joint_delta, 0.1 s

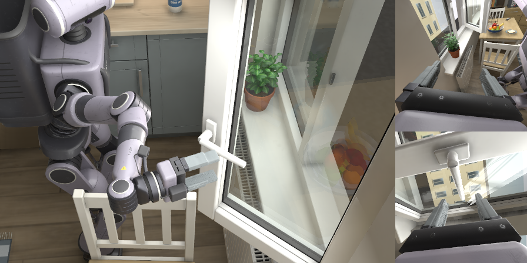R joints 130 30 80 61 148 114 -172, 419 -640 1367, 95 30 0, 0 -1 100, 66. L joints 64 64 -11 84 124 -95 126, 435 357 1263, 34 -86 -37, -92 -23 -30, 94. Torso joints 381. Camera 298 -1281 2257, 9 64 -76, 99 -10 3

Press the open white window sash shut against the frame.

R481472517498508466506480
